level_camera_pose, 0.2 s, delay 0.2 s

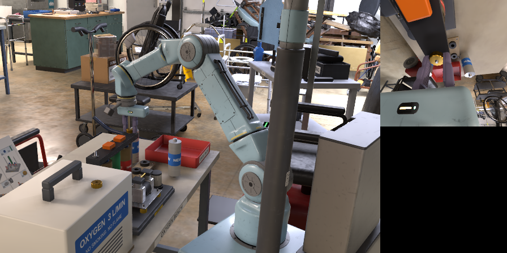R -206 495 1404, 1 100 0, -95 1 32, 25. Base. Camera 735, 1 32 95, 100 -4 0
R449624601501600500405501532025 B500500500

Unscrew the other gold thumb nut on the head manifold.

R448624599501600499403500476019
